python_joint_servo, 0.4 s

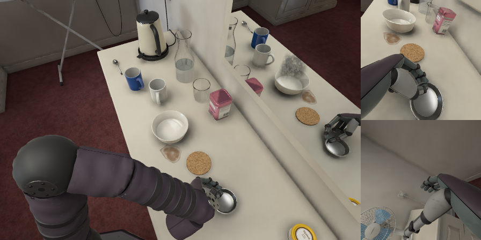R joints 16 19 -19 112 117 60 -54, 632 -289 171, 58 81 9, 81 -57 -12, 114, tips 15 -24 137, 21 109 141, 4 109 141, -13 110 136, -28 111 118. L joints 76 -4 44 133 92 -45 14, 360 519 18, 61 37 -69, 71 -64 29, 0, tips 15 -33 139, 24 -47 141, 6 -46 138, -9 -32 66, -22 -32 59. Torso joints 336. Camera 353 266 796, -25 52 -82, 93 37 -5
right.servo_j([0.284, 0.327, -0.329, 1.961, 2.037, 1.054, -0.934])
right.gripper.move(0.114)
right.move_thumb(0.015, -0.024, 0.137)
right.move_index(0.021, 0.109, 0.141)
right.move_middle(0.004, 0.109, 0.141)
right.move_ring(-0.013, 0.110, 0.136)
right.move_little(-0.028, 0.111, 0.118)
left.servo_j([1.321, -0.066, 0.772, 2.328, 1.611, -0.786, 0.245])
left.gripper.move(0.000)
left.move_thumb(0.015, -0.033, 0.139)
left.move_index(0.024, -0.047, 0.141)
left.move_middle(0.006, -0.046, 0.138)
left.move_ring(-0.009, -0.032, 0.066)
left.move_little(-0.022, -0.032, 0.059)
torso.move(0.336)

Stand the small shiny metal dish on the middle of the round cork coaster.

left.servo_j([1.331, -0.240, 0.703, 2.287, 1.905, -0.767, 0.020])
left.move_thumb(0.016, -0.043, 0.136)
left.move_index(0.022, -0.038, 0.137)
left.move_middle(0.006, -0.042, 0.137)
left.move_ring(-0.009, -0.034, 0.060)
left.move_little(-0.022, -0.034, 0.054)
